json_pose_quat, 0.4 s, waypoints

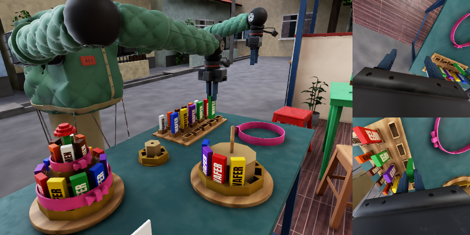R 656 190 154, 0 0 -100, 99 -11 0, 15. L 716 540 267, 0 0 -100, 12 -99 0, 74. Base. Camera 1057 -616 391, -56 76 -34, 81 58 -4
{"right": {"position": [0.656, 0.190, 0.154], "rotation": [0.000, -0.744, -0.668, 0.000], "gripper": 0.015}, "left": {"position": [0.716, 0.540, 0.267], "rotation": [0.000, -0.998, -0.060, 0.002], "gripper": 0.074}, "base": [0.000, 0.000, 0.000]}

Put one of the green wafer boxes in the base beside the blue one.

{"right": {"position": [0.722, 0.061, 0.171], "rotation": [-0.001, -0.779, -0.627, 0.001], "gripper": 0.010}, "left": {"position": [0.716, 0.540, 0.268]}, "base": [0.000, 0.000, 0.001]}
